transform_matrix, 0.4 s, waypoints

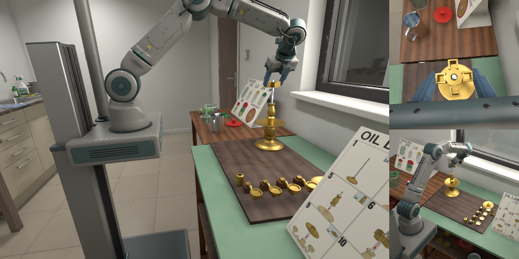R 672 72 312, 1 57 -82, 100 -1 0, 61. Base. Camera 224 -772 422, 10 94 -32, 99 -13 -6
matrix: 0.005 1.000 0.007 0.672 0.820 -0.008 0.573 0.072 0.573 0.003 -0.820 0.312; gripper: 0.061
base: 0.000 0.000 0.000

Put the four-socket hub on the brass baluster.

matrix: 0.017 1.000 0.009 0.671 0.822 -0.019 0.569 0.072 0.569 -0.002 -0.822 0.247; gripper: 0.051
